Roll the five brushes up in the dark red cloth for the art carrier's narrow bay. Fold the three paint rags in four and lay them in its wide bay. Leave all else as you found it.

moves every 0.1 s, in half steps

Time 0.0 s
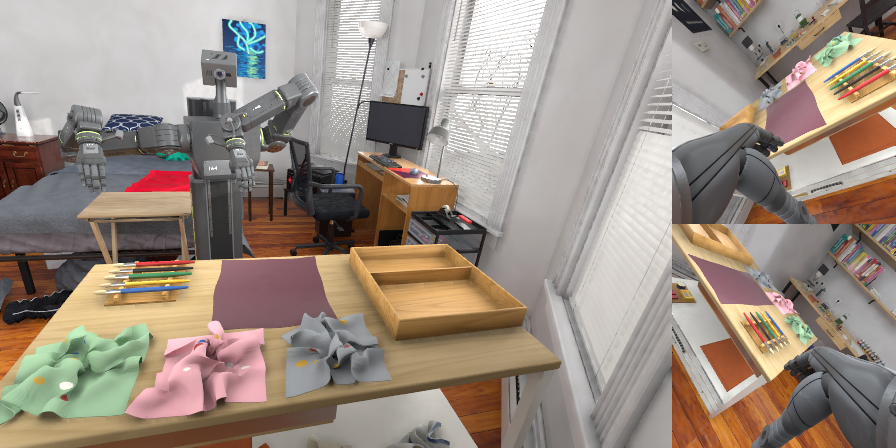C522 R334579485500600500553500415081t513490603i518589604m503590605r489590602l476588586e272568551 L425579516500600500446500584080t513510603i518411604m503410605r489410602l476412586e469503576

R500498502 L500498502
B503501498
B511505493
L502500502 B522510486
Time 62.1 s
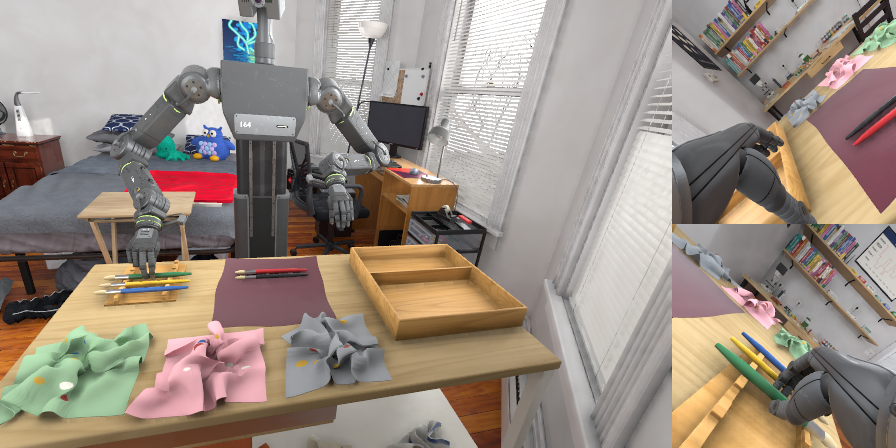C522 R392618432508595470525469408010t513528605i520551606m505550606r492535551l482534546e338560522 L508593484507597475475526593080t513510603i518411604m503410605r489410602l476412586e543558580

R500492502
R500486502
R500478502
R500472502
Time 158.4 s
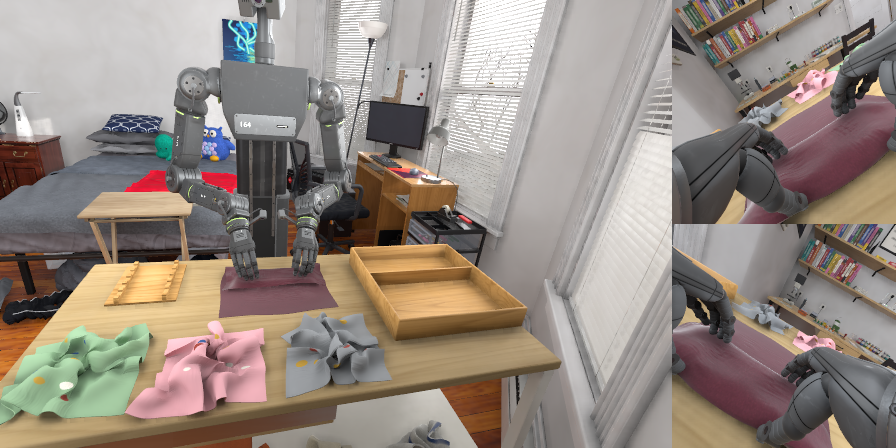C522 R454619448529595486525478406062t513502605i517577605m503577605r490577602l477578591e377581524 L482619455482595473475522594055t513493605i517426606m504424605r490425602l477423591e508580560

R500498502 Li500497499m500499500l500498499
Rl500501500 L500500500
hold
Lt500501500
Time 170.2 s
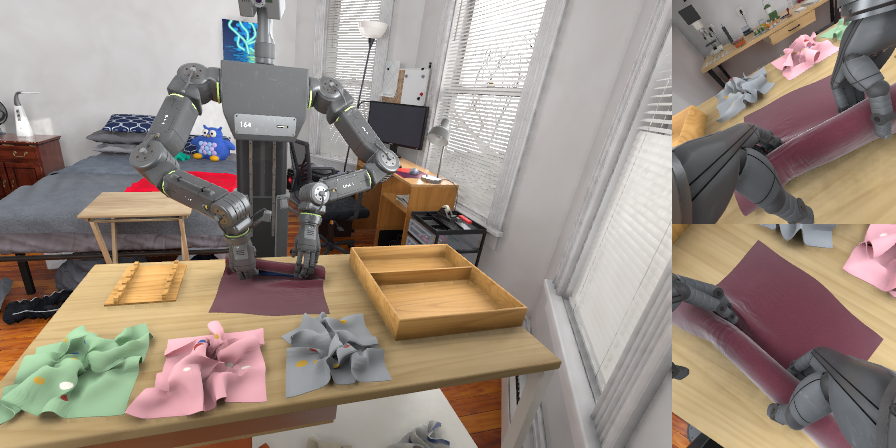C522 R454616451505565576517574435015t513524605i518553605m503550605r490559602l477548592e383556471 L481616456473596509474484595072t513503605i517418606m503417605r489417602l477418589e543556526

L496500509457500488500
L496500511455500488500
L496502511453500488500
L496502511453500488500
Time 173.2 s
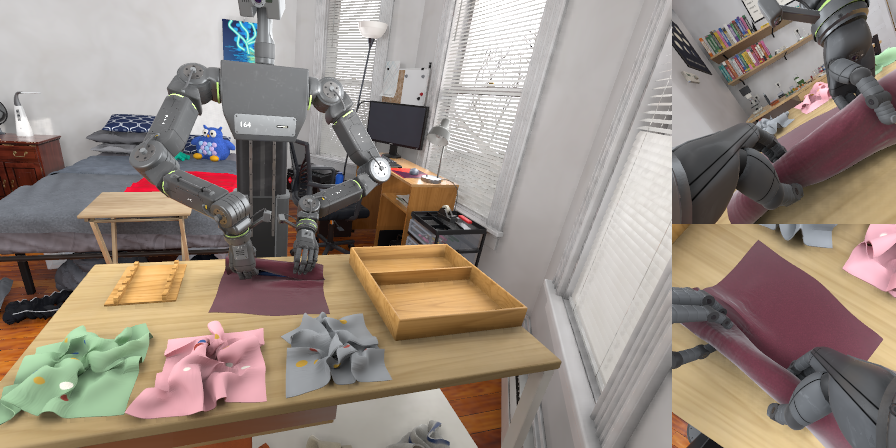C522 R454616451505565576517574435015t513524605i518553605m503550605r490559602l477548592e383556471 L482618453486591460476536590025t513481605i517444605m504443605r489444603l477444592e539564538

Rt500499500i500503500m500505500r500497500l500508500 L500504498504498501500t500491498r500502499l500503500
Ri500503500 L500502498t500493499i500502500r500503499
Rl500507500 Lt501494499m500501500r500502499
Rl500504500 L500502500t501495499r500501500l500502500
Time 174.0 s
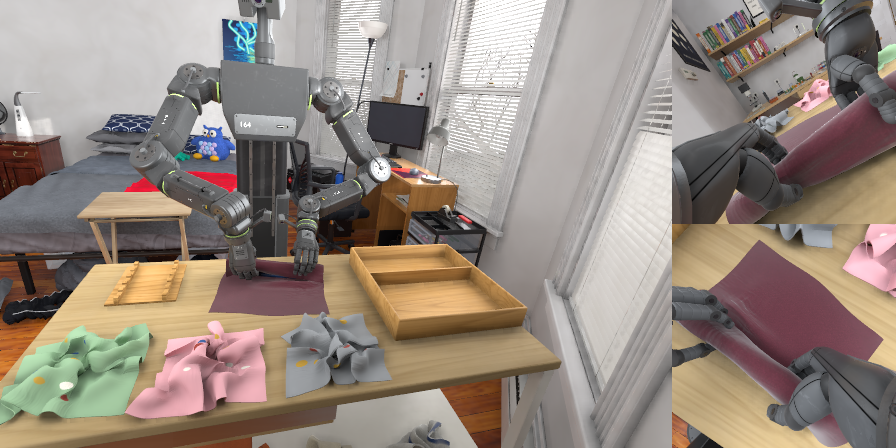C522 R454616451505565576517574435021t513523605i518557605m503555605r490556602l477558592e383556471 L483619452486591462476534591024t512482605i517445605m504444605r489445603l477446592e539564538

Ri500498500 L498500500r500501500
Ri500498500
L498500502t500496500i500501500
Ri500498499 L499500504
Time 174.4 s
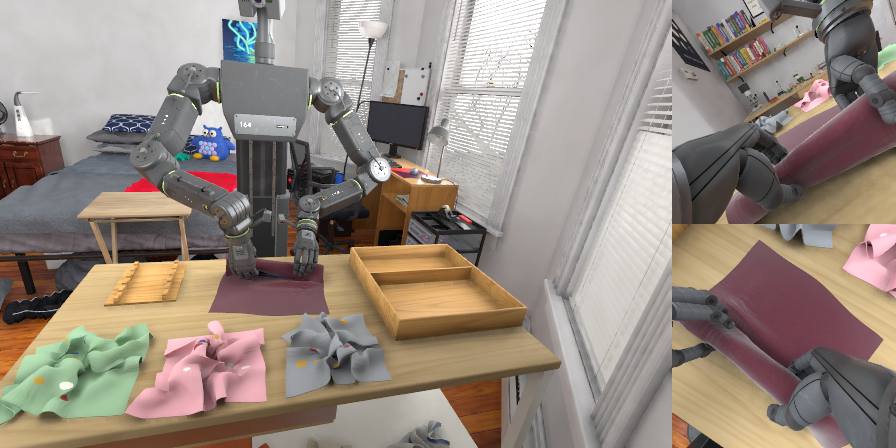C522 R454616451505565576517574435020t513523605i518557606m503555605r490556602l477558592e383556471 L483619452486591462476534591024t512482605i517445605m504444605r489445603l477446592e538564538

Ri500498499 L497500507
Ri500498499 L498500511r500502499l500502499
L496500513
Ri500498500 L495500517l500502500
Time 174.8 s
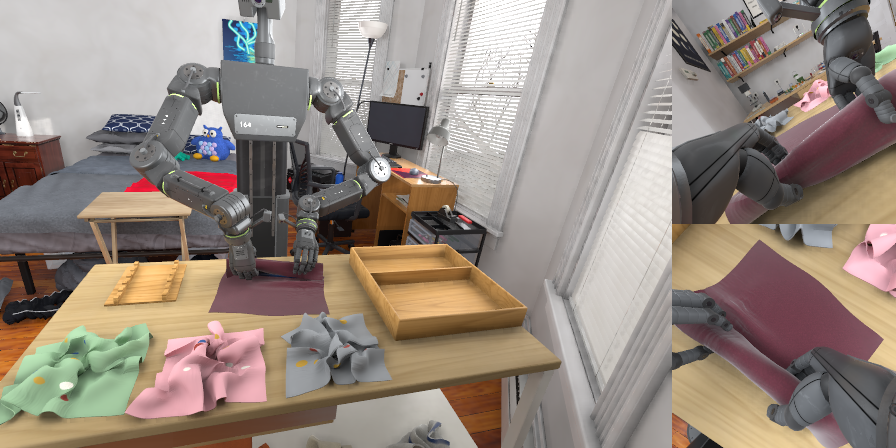C522 R454616451505565576517574435020t513523605i518556605m503555605r490556602l477558592e383556471 L482619453486591462476534591024t512482605i517445606m504445605r489446602l477448592e539564538

L493500518r501500500
L493500518
L495500515
L496500513m500501500
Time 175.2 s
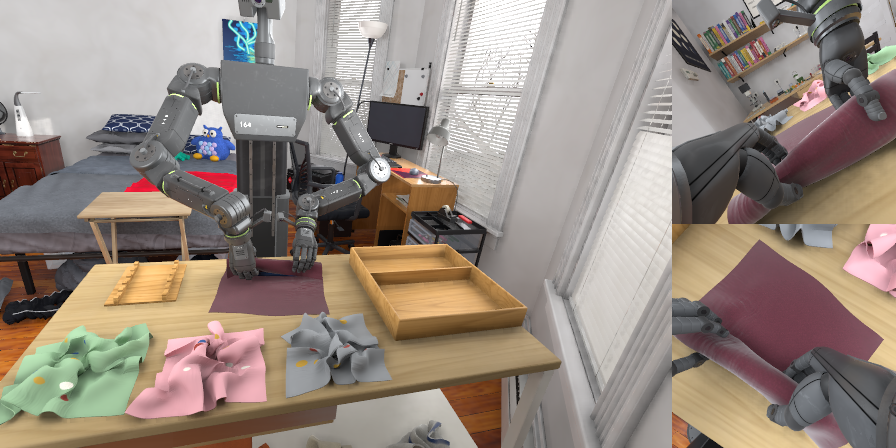C522 R454616451505565576517574435020t513523605i518555605m503555605r490556602l477558592e383556471 L481619456486591462476534591024t512481605i518444606m504444605r490445602l477448592e539565540

L496500511
hold
Rt500501500
Ll500501500
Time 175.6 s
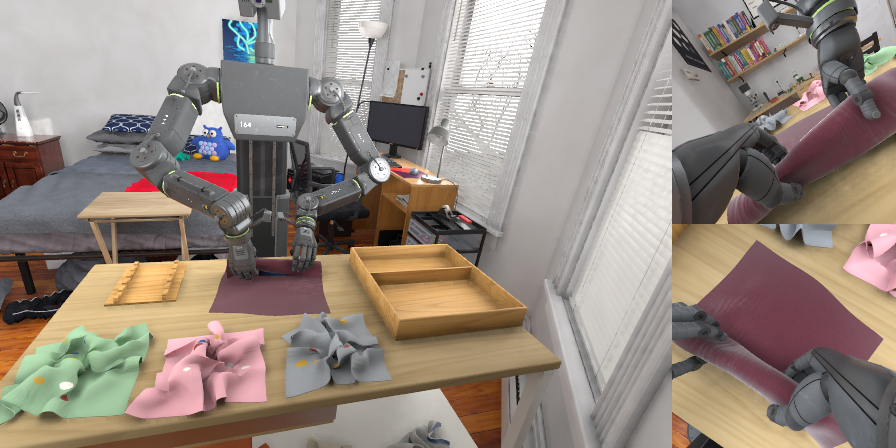C522 R454616451505565576517574435020t513522605i518555605m503555605r490556602l477558592e383556471 L481619457486591462475534591024t513481605i518444606m504444605r490446602l477449592e539565541

hold
Ri500499500
hold
hold
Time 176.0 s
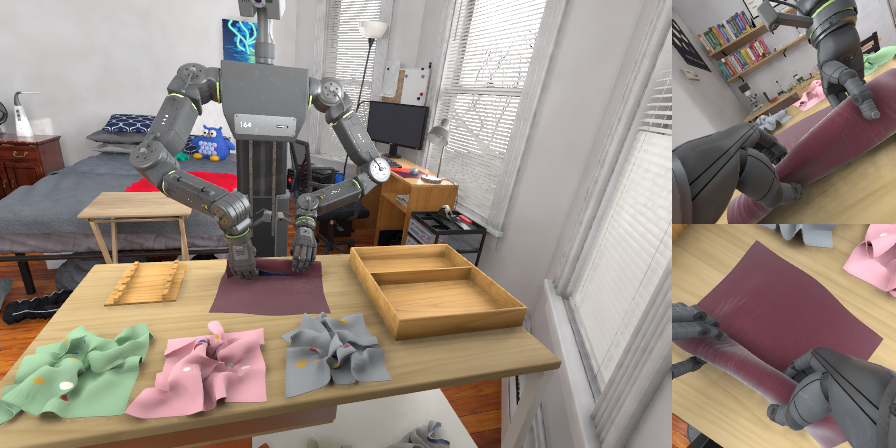C522 R454616451505565576517574435020t513523605i518555606m503555605r490556602l477558592e383556471 L481619457486591462476534591024t513481605i518444606m504444605r490446602l477449592e539565541

Rt500498499i500502499m500503500r500503500l500503500
R500498500t500491499i500509499m500509500r500508500l500508500e503492493
Rt500485500i500517499m500514500r500513500l500511500e502488489
R500498498t500483500i500521499m500516500r500516500l500514500
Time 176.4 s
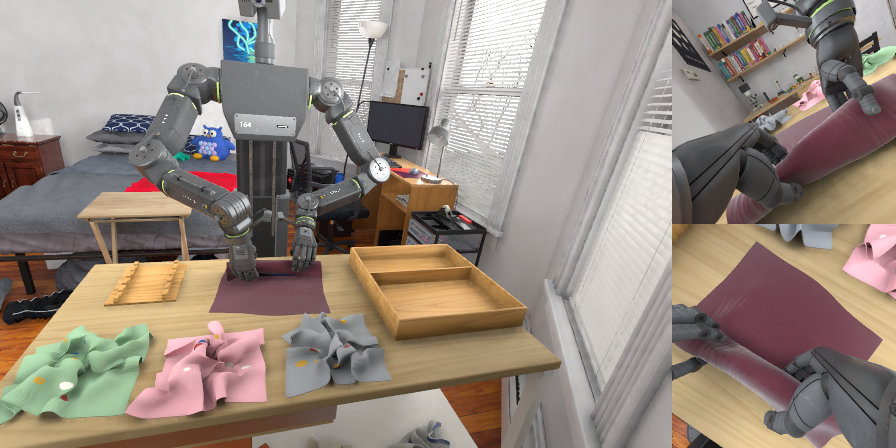C522 R454616450505565576517574435041t513512604i518568605m503565605r490566602l477567592e383555470 L481619457486591462476534591023t512481605i518445606m504445605r490446602l477449592e539565541

R500498498496500499500t500482500i500518500m500521500r500518500l500514498e498486488
R502496498491500498500r500514500l500510497e492486489
R501496496483500495500i500506501m500513500r500511499l500507497
R501498494479500494500t500497500i500504500m500511499r500510499 L500500500m500501500
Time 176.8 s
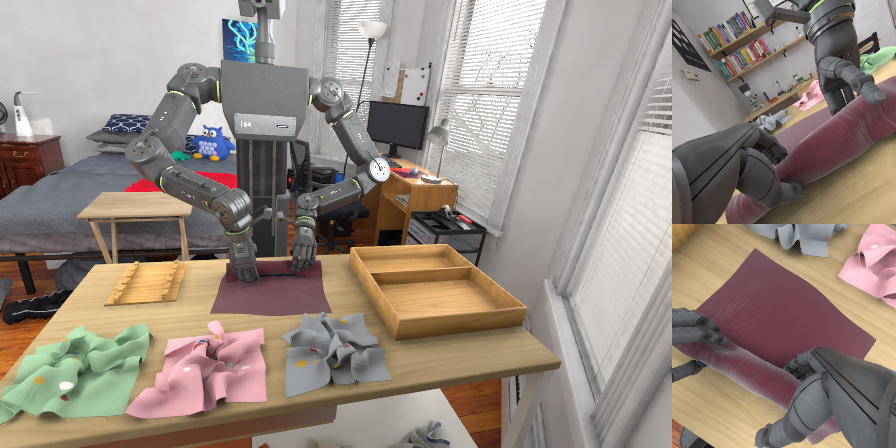C522 R454615450506570572518570431069t512498604i518581606m504578605r490578602l477579590e382553469 L481619457486591462476534591023t512481605i518445606m504445605r490446602l477449592e538565541

R499498494472500491500i500504500m500510499r499509499
R499498496468500492500m500509499r499508499
R498498502466500490500i500499500m500507500r499507499
R499498504466500490500r499506499
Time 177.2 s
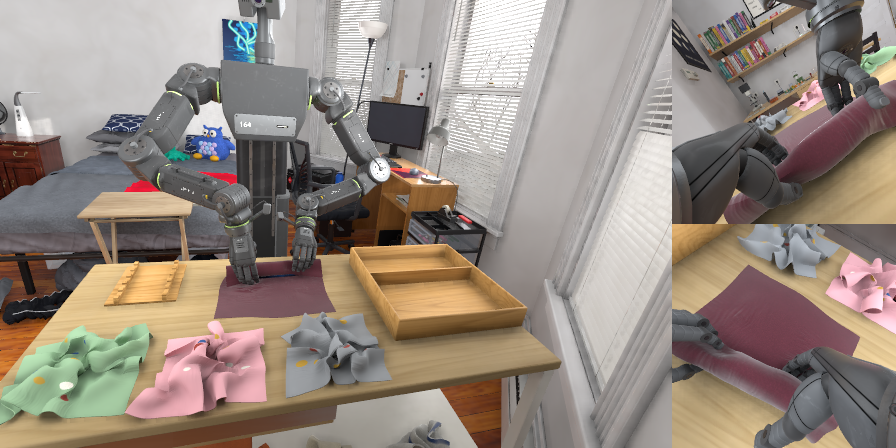C522 R454615448509581558521555419075t512497604i518582605m503586605r489586602l477581589e377553470 L481619457486591462476534591023t512481605i518445606m504445605r490446602l477449592e539565541

R499498504463500489500m500503500
R499498506461500489500m500499500r500498500
R497498507459500489500m500495501r500495501
R498498509457500490500m500494501
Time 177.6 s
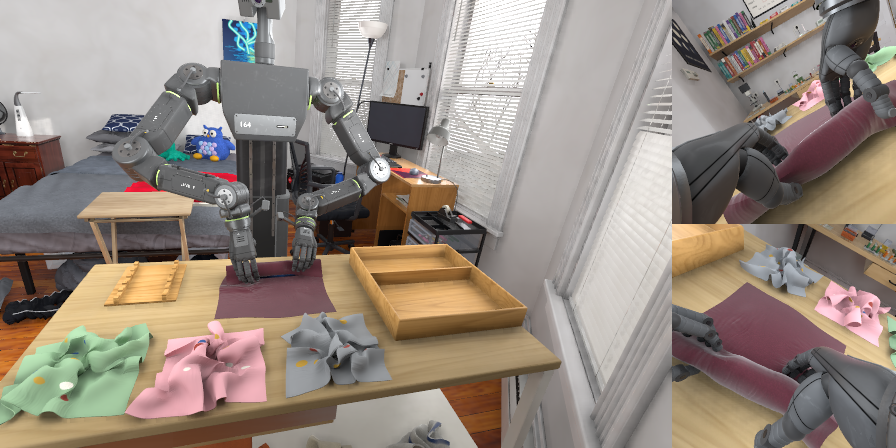C522 R454616448514591539524535409074t512497604i518582605m504585605r489584602l477581589e371554473 L481619457486591462476534591023t512481605i518445606m504445605r490446602l477449592e539565541

R497498507457500490500
R499500506459500489500e474514523
R499500506459500489500
R499502508459500489500
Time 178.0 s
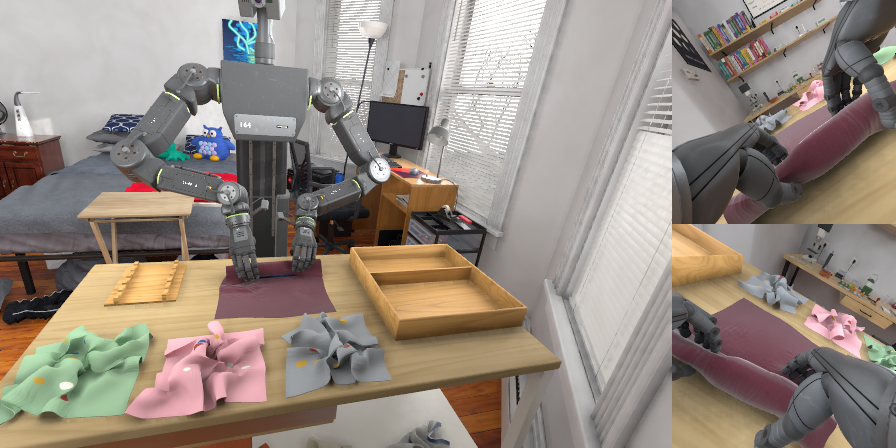C522 R454616448520597517525512404072t512497604i518582605m504582606r489583602l477581589e366557477 L481619457486591462476534591023t512481605i518445606m504445605r490446602l477449592e539565541

R499502508459500487500
R498502511457500488500
R498504511457500488500
R498504511459500489500
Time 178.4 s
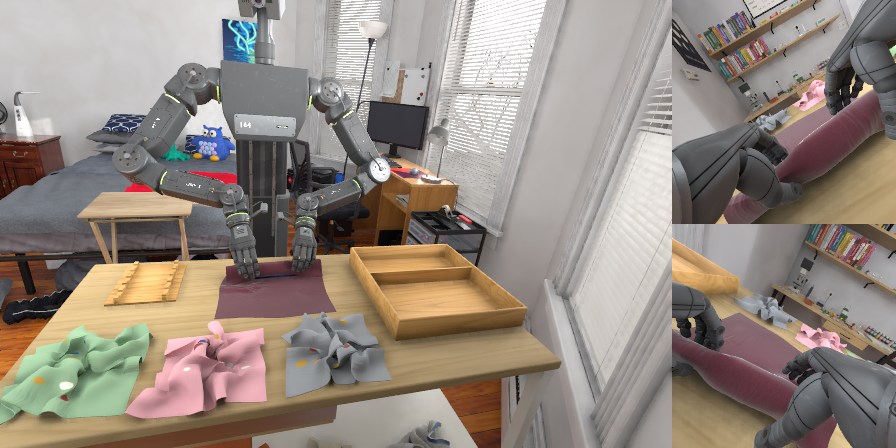C522 R454616449527596494525487404072t512497604i518582605m504582606r489583602l477581589e363561483 L481619457486591462476534591023t512481605i518445606m504445605r490446602l477449592e539565541

R498504509462500491500
R498504509466498492500
R497504507474500493500e496512521
R499502504483500495500
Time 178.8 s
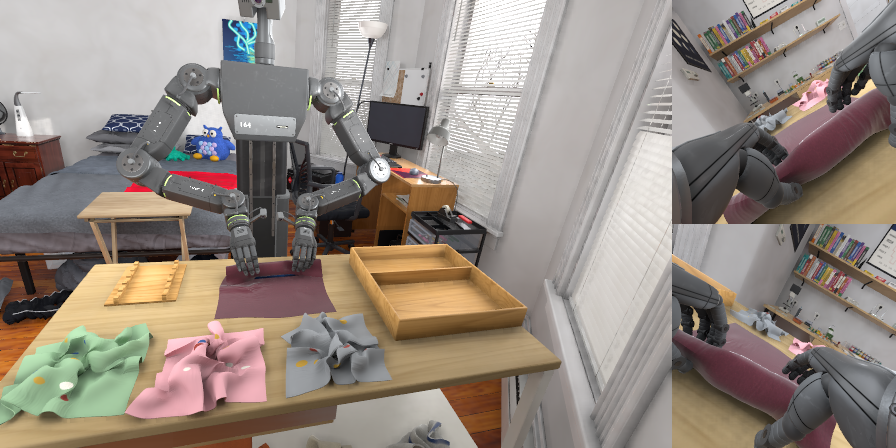C522 R454617449531592477525469408072t512497604i518582605m504582606r489583602l477581589e362565489 L481619457486591462476534591023t512481605i518445606m504445605r490446602l477449592e539565541

R500500502489500496500
R500500502
hold
hold
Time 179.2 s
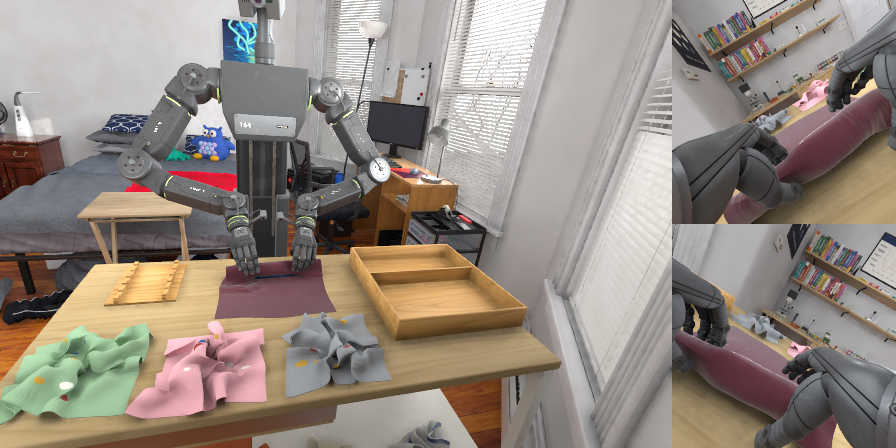C522 R454617449532591474524465409072t512497604i518582605m504582606r489583602l477581589e362565490 L481619457486591462476534591023t512481605i518445606m504445605r490446602l477449592e539565541

hold
Lt500499500i500500499m500499501r500498500l500499500
R498498500500500502500 L500498502502500502500t500506500i500492500m499491501r499490501l499490501
R498496502 L500498500504500501500t500514500i500483500m500484500r500483501l499480501
R498494502502500502500 L500496500507500503500t500516499i500481500m500482499l499478499
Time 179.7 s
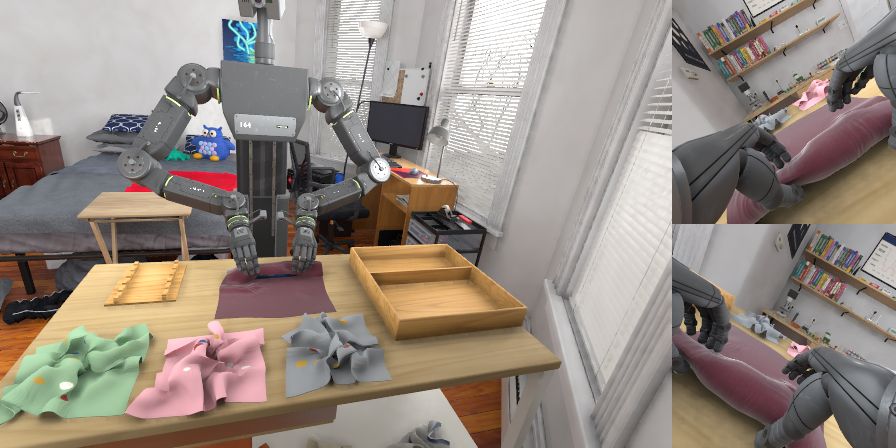C522 R454617449532591474524466409072t512497604i518582605m504582606r489583602l477581589e362565490 L481619457485592463475533591036t512486605i518437606m503437606r489436603l476439594e539565540

R500492502 L500496500509500502500m500487499r500488499l501486498
R500490502502502502500 L500494500509502502500r500493499l501492498
R501490504 Lt500502500i500499500m500498500
R499490504 L500494500504500501500
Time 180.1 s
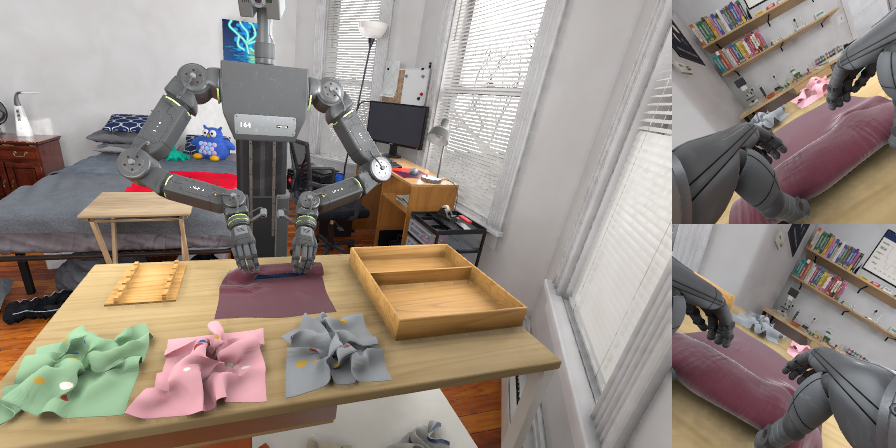C522 R454616449531592475524467409072t512497604i518582605m504582606r489583602l477581589e362565489 L481618457484593467475529593060t512497604i518424605m503424605r490424602l477424591e540564539

R499488504499500504500 L500492502502500500500
R497486505499498504500 L500488502502500498500
R497482507499496504500 L498482502501502496500
R497480507497496507500 L499478504501504494500
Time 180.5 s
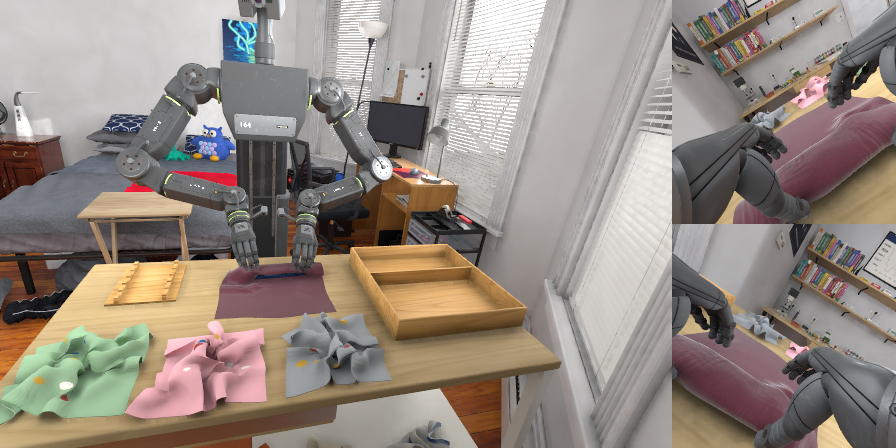C522 R454614450529592475525467409072t512497604i518582605m504582606r489583602l477581589e361564489 L481617457484593468476528593060t512497604i518425605m503424605r490424602l477424591e540563539

R498478509497496507500 L499474504501504492500
R496476509495494507500 L501472506501504492500e510486490
R496478511495494507500 L499472506500504490500e510486488
R494478511495492507500 L499474506500506490500
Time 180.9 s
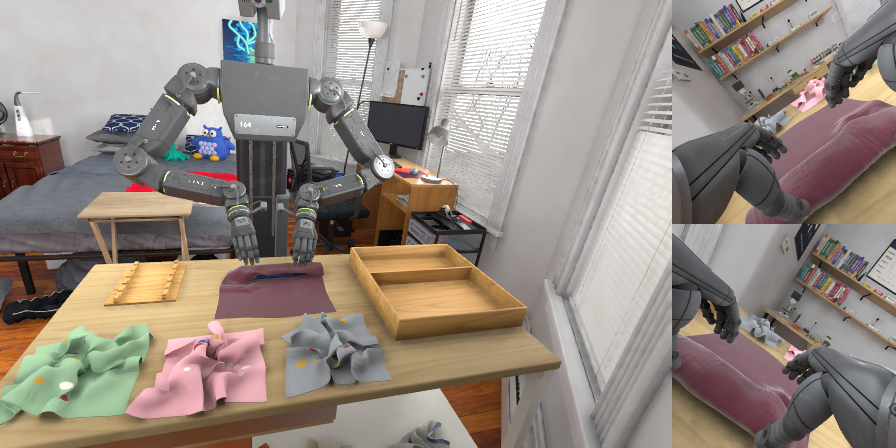C522 R453610451526593474529466411072t512497604i518582605m504582606r489583602l477581589e360563488 L481612458488594469479529594060t512497604i518425605m503424605r490424602l477424591e542562537

R492482514495492507500 L498476511498508490500
R491482516493492507500 L499476514496508489500
R490482520491492508500 L498478523494510489500
R490482524489490508500 L497478529494510487500
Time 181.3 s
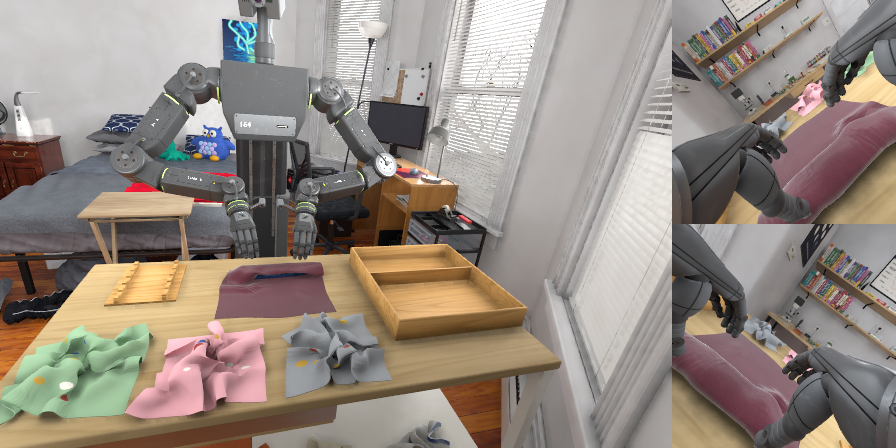C522 R452607453524593472535465413072t512497604i518582605m504582606r489583602l477581589e358561488 L481608459492594467485531594060t512497604i518425605m503424605r490424602l477424591e543560537

R489484527489490508500 L496480533491512485500
R487484529489488508500 L494480536489512486500
R487486527491490508500 L494482536489512486500
R488488525491490506500 L496484533490510490500
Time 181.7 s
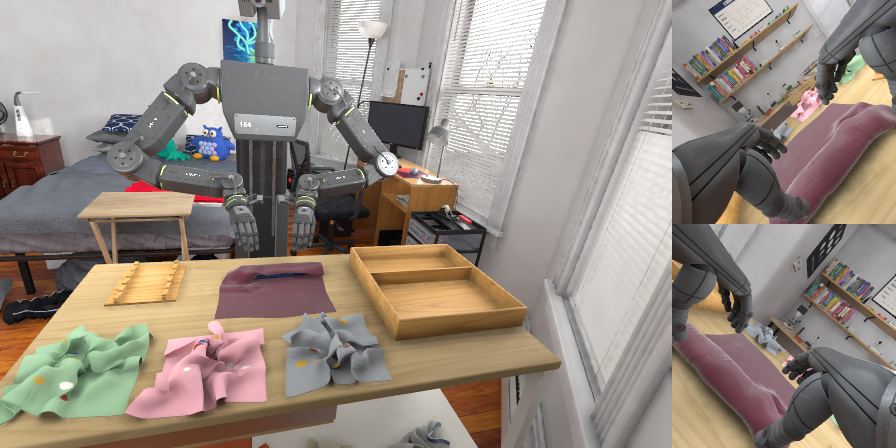C522 R450605457521592467542461418072t512497604i518582605m504582606r489583602l477581589e356560489 L481605465498593463494537593060t512497604i518425605m503424605r490424602l477424591e545559541

R491492520493492505500 L497488527492508491500
R495494515494494503500e493494497 L498492521495506495500
L498496513497504496500
hold
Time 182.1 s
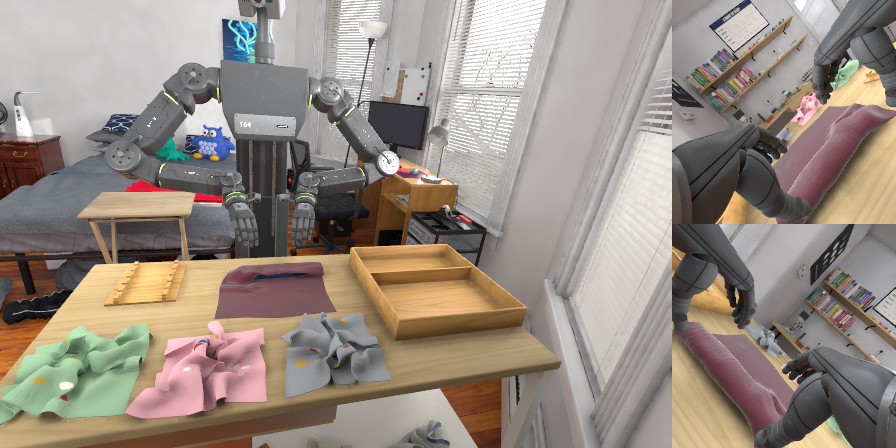C522 R449604460520591465546460421072t512497604i518582605m504582606r489583602l477581589e354560489 L480604468500591460500540591060t512497604i518425605m503424605r490424602l477424591e546559543

R498498502
hold
hold
L500498502t504498501i500497500m500499500
Lt525485500i501487498m500491501r500497500
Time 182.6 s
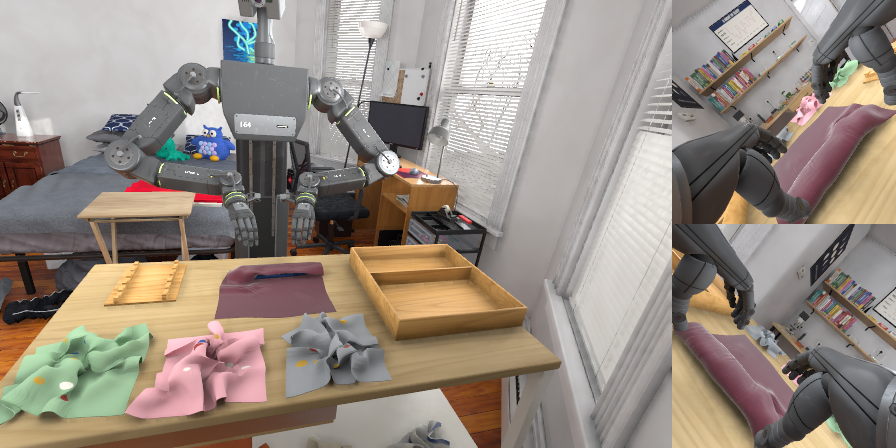C522 R449603460520591465546459421072t512497604i518582605m504582606r489583602l477581589e354559489 L480604468500591460500540591060t513497605i518424605m503424605r490424602l477424591e546559543

Lt544463490i503469488m500474498r499484498l498496499
Lt543444474i504465482m500463491r498474494l494485492
Lt517436462i503474483m500463484r496462482l491476483
Lt493449466i502487489m500473483r497471483l492479483
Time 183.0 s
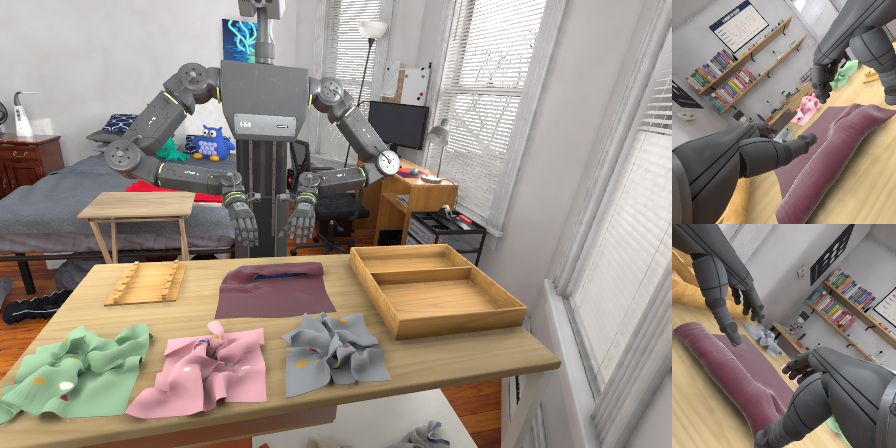C522 R449603460520591465546460421072t512497604i518582605m504582606r489583602l477581589e354559489 L481604468500591460500540591043t564444583i521388590m503387598r488396596l472410584e547559543

Lt485469478i501493493m500486490r498483487
Lt489488492i501495495m500493494r499494494l498495495
Lt495495497l499498498
Rt504502501i500502499 Lt496498500i500498498
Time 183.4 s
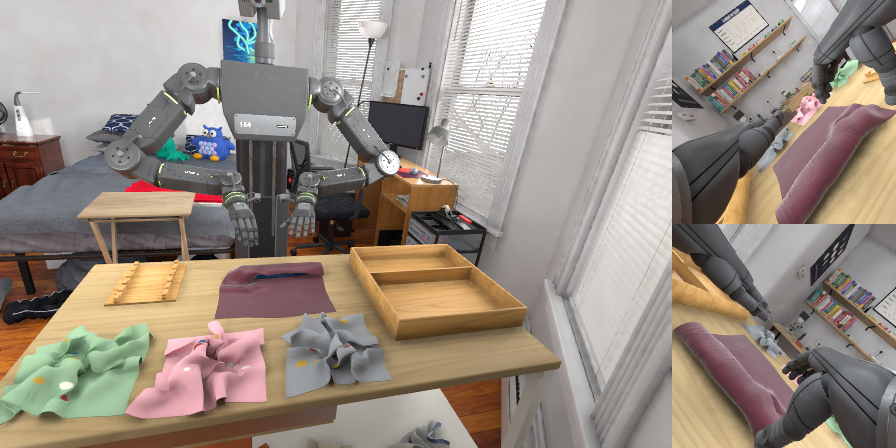C522 R449603460520591465546460421072t512497604i518582605m504582606r489583602l477581589e354559489 L481604468500591460500540591025t549414562i522380582m503372586r485379583l467397572e547559543

Rt528519500i501511496m500508500r500502500 Lt497499501i500499499l500499498
Rt546542489i503523490m500520498r499510498l498506497 Lt498500501l500498498
Rt543562473i504530483m500536488r498528489l494513492
Rt514568461i503524484m500534485r497533483l491518487
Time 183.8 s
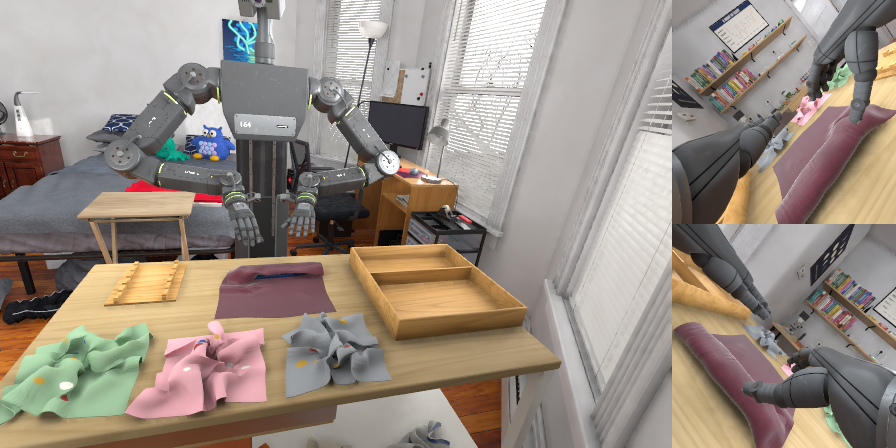C522 R449603460520591465546460421057t558534596i520604596m503603603r488595600l475587587e354559489 L481604468500591460500540591024t546413563i522380581m503371586r485379582l467396572e547559543

Rt489554466i502514488m500521487r497523486l492516486 Ll499499498
Rt485529481i501507493m500509492r498512490l495509491
Rt492510493i501505495m500504495r499506494
Rt493503500l499502498 Ll500499499
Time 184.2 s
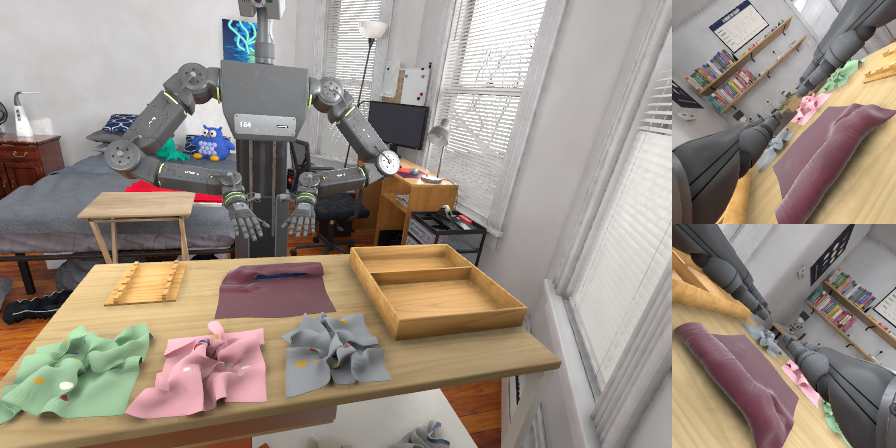C522 R449603460520591465546460421023t551585562i522619583m503624592r485620584l467601575e354559489 L481604468500591460500540591024t546413563i522380581m503371586r485379582l466397572e547559543

R500502502 L498502502l500499499
R500506502498500500500 L498506502498500500500
R500512502498500498500l500502498 L498512502l500499499
R499520504l500502498 L499520504496500499500
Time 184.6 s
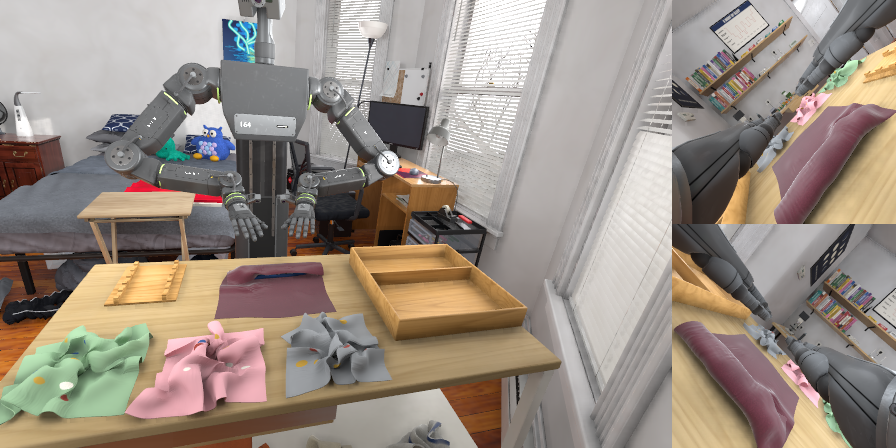C522 R449604460520591464546459421023t546587563i523621581m503625590r485622582l467603572e354560489 L480605468500591459500541591024t547413563i522380581m503371586r485379582l466396571e546559543

R499528504495500497500l500502498 L499528504496500499500
R499536504m500503496l499501498 L499538504494500499500e491510504
R501544506493500497500 L499544504492500499500
R501548506493500497500l500499500 L499548504492500499500
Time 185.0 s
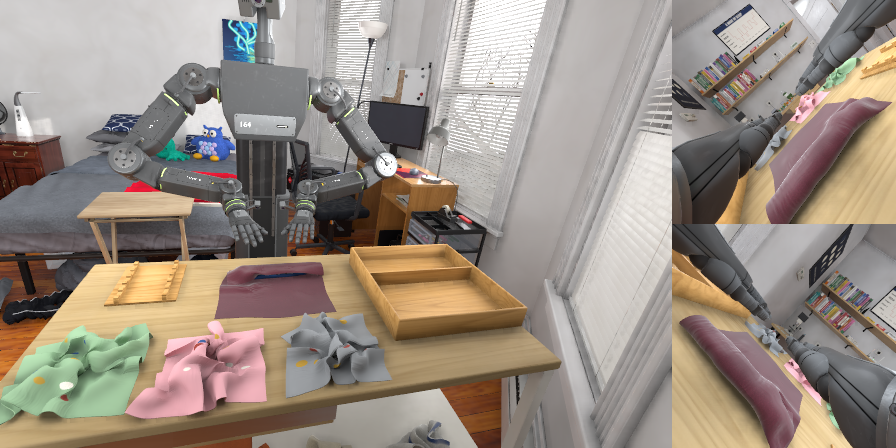C522 R449610460522590462545457422023t546587563i523621581m503625590r485622582l466604570e355562491 L480610468500590456500544590024t547413563i522380581m503371586r485379582l466396570e545561544

R501552506493500495500l500499501 L497550505492500501500
R499552506493500495500e513516514 L497552505492500501500
R501550506493500495500 L499552504492500501500
R501548504493500497500 L499550506494500499500
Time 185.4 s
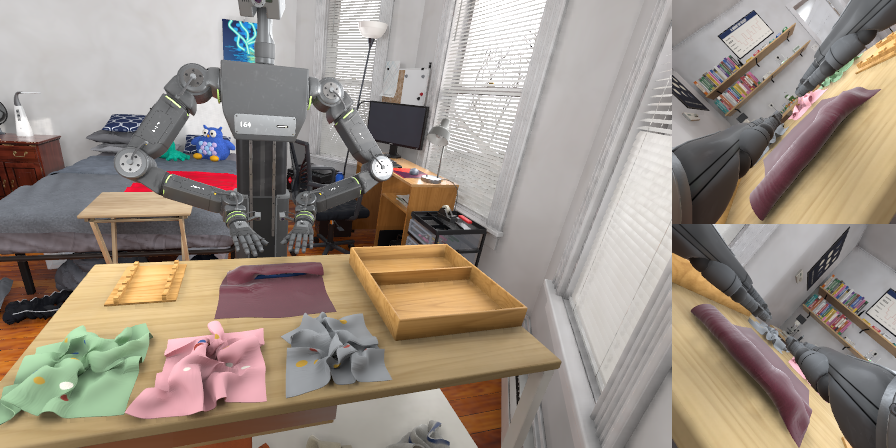C522 R449618461524588459544452424023t546587563i523621581m503625590r485622582l466603571e357565494 L480619469500588452500548588024t547413563i522380581m503371586r485379582l466396570e541564546

R501544504495500497500 L499544504494500499500
R501540504495500497500 L497538505494500499500
R499532504 L497530505
R499524504496500499500 L499522504
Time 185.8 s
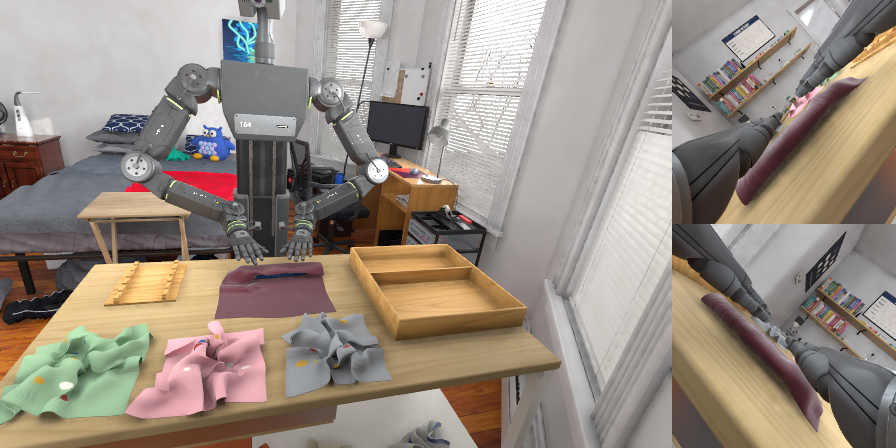C522 R449625461525586456543449425023t546587563i523621581m503625590r485622582l466603571e359567496 L480625469500586449500551586024t547413563i522380581m503371586r485379582l466396570e538566547

L498514502498500500500
R500506502
hold
L500500502
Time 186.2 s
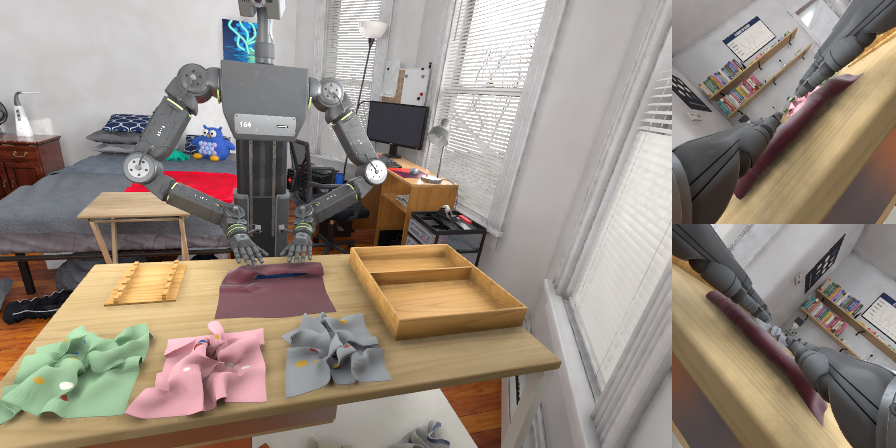C522 R449627461526586455543448426023t546587563i523621581m503625590r485622582l466603571e360568497 L480627469500586448500552586024t547413563i522380581m503371586r485379582l466396570e537567547

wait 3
R498500502 L500500500
R498504500 L500502500
R498508502 L500506500
R500512502 L500510502
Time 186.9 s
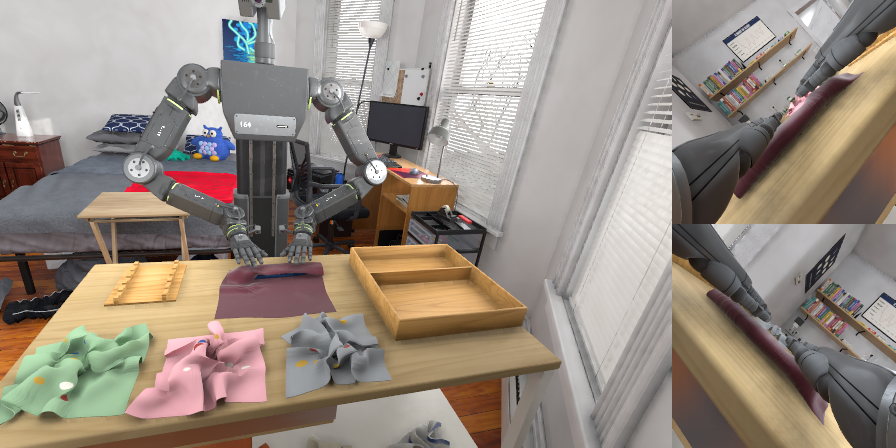C522 R449628461525586455543448426023t546587563i523621581m503625590r485622582l466603571e360568497 L480628469500586448500552586024t547413563i522380581m503371586r485379582l466396570e537567547

R500512502 L498514502
R500514502 L498514502
R500514500 L498514502e497502493
R500514502 L500514502
